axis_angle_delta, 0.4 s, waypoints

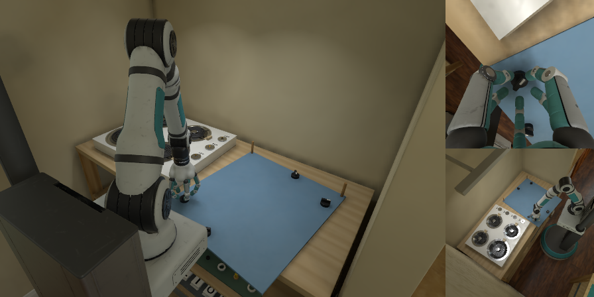R 418 186 49, 0 -1 -100, -2 -100 1, 44, tips 0 -30 147, 29 -9 147, 18 24 146, -18 25 146, -29 -9 147. Base. Camera -222 -376 761, 74 44 -51, 52 -85 2

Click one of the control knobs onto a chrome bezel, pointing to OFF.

position: 0.0 0.0 -0.8; rotation: 0.22 -0.84 -0.50 0.5; gripper: 4.4; thumb: 0.0 0.1 0.0; index: -0.1 0.0 0.0; middle: -0.1 -0.1 0.0; ring: 0.1 -0.1 0.0; little: 0.1 0.1 0.0
base: 0.0 0.0 0.0
